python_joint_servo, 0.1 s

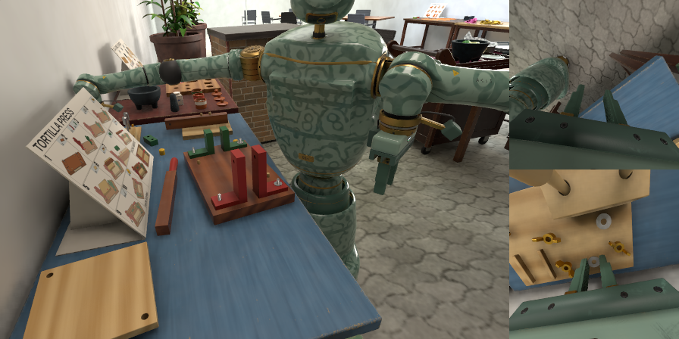R joints 92 66 -78 37 -125 104 157, 499 -681 20, 0 0 -100, 63 78 0, 20. L joints 118 68 -91 122 141 -120 -1, 442 304 143, 0 0 -100, 99 -11 0, 36. Torso joints 201. Base. Camera 1004 378 483, -70 -50 -51, -57 82 -3
right.servo_j([1.610, 1.156, -1.370, 0.653, -2.190, 1.807, 2.743])
right.gripper.move(0.020)
left.servo_j([2.059, 1.181, -1.581, 2.123, 2.466, -2.096, -0.009])
left.gripper.move(0.036)
torso.move(0.201)
base.move(0.000, 0.000, 0.000)

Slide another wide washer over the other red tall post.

right.servo_j([1.606, 1.155, -1.368, 0.648, -2.186, 1.804, 2.740])
right.gripper.move(0.017)
left.servo_j([2.060, 1.180, -1.581, 2.122, 2.467, -2.097, -0.008])
